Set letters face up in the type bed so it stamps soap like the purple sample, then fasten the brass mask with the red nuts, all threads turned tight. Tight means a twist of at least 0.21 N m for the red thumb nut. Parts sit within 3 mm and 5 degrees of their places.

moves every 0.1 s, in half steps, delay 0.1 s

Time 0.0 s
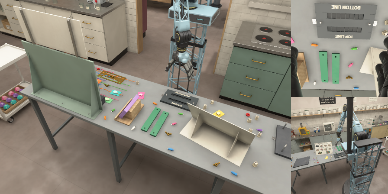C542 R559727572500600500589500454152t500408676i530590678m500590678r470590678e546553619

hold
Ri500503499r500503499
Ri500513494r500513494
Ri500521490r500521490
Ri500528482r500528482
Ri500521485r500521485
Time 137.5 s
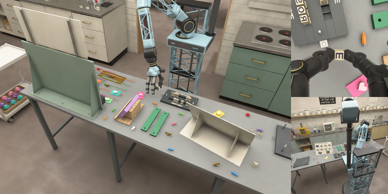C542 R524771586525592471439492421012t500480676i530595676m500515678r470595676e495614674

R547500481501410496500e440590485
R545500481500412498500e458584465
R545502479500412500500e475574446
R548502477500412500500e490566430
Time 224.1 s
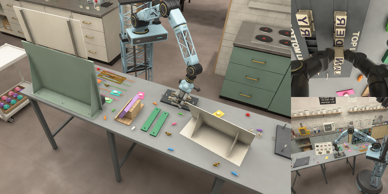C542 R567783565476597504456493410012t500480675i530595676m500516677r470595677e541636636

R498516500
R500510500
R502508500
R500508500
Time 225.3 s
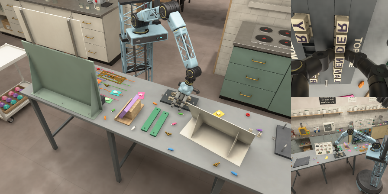C542 R567788565477597504457494410012t500481674i530595676m500516677r470595677e541640634

R500510500
R500494500
R500476500
R500460500
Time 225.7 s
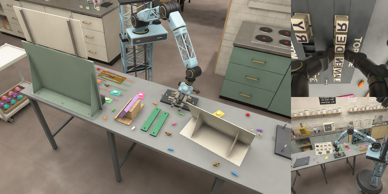C542 R567787565477597504457494410012t500480675i530595676m500516677r470595677e540639634

R500458502
R500474500
hold
hold
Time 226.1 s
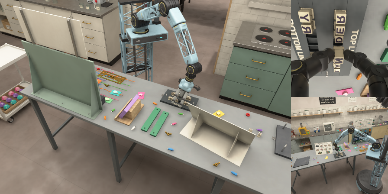C542 R567780565477597504457493410012t500480675i530595676m500515677r470595677e540634636

R500510500
R500522500
R500526498
R500522498
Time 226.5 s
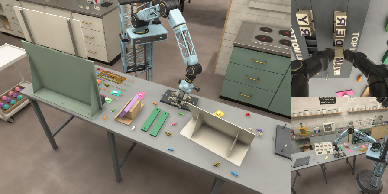C542 R567783565477597504457493410012t500480675i530595676m500515677r470595677e540636635

R500514500
R500510502
R500510502
R500508500
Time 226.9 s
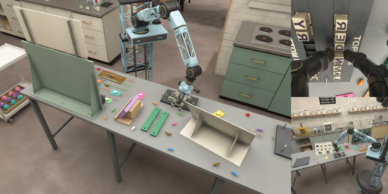C542 R567786565477597504457493410012t500480675i530595676m500515677r470595677e541638634

R500508500
R498508500
hold
hold
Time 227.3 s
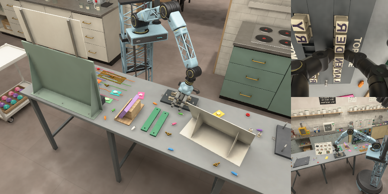C542 R567788565477597504457493410012t500480675i530595676m500515677r470595677e541639634

R500504500t500503499m500495498
Rt500499500m500499500
Rm500501500
hold
Rt500498500m500501499
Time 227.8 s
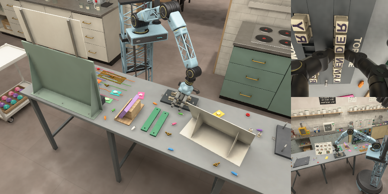C542 R567788565477597504457493410014t500480675i530595676m500517678r470595677e541639634

hold
Rt500494501m500503500
Rt500494501m500503500
Rt500493501
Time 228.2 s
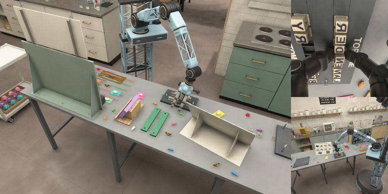C542 R567788565477597504457493410016t500479674i530595676m500519677r470595677e541639634

Rt500493501m500501500
hold
R500502502t500494502
R500494502
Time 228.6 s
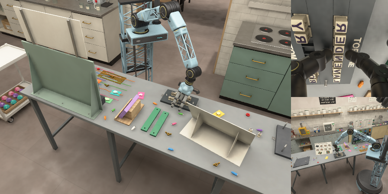C542 R567788565477597504457493410022t500475674i530595676m500521677r470595677e541639634

R500478502
R500452502t500499501i500507497m500501500r500507497
R498424502t500503500i500516491m500502500r500517491
R491400504500498500500i500517491r500517491e472436527
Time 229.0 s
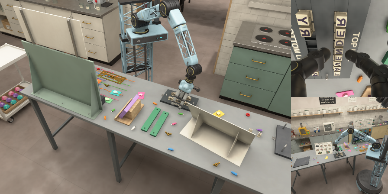C542 R567781565477597504457493410026t500471676i530598675m500521677r470598675e541636636

R482382508i500516490m500502501r500516490
R466376517500496498500i500514490r500512491
R449380530500494498500i500512491r500507494
R426400542500492498500i500509493r500505496
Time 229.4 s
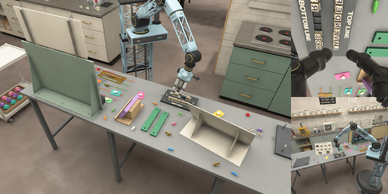C542 R562756568478598502459493409026t500474676i530617663m500523678r470616664e533619644

R407426552500492498500i500505496r500505495
R393454561500492498500r500505496
R384476565500492498500r500505496
R382490567500492498500
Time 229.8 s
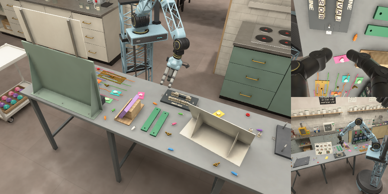C542 R542742580480598499465492407026t500474676i530624657m500524678r470618663e520600657

R382498567500492498500r500505496
R381500569500492500500r500504496e437458546
R381500569500492498500
R382500567500492498500
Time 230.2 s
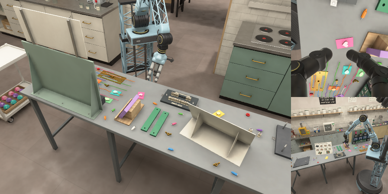C542 R516741594481598497471492405026t500474676i530624657m500524678r470623658e506589669

R382500567500492498500
R384498567500492498500
R382498567500492498500
R382500567500492498500
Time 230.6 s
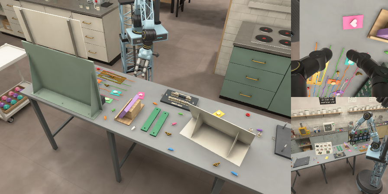C542 R491741609484599496477492403026t500474676i530624657m500524678r470624657e494581680

R384500567500492498500
R384500567500492498500
R384500567500492498500e465486542
R409500552500494498500e482490529
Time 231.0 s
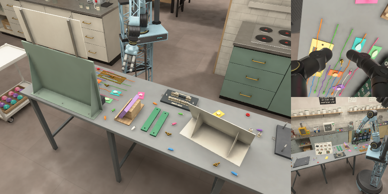C542 R465741623487599494484492402026t500474676i530624657m500524678r470625657e483577690

R458498526
R493500505
hold
R500500498
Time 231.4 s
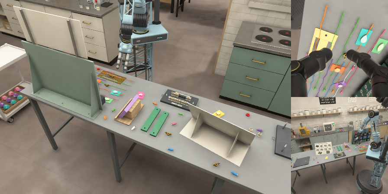C542 R457741628488599494486492401026t500474676i530624657m500524678r470625657e480576694

hold
R493500503
R463500521500496500500
R428500540500494498500
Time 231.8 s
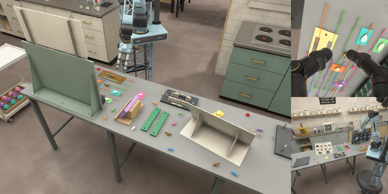C542 R455741629487599494486492401026t500474676i530624657m500524678r470625657e481576694

R412498551498494498500
R412498549498494498500
R418500548500494498500
R419500546500494498500
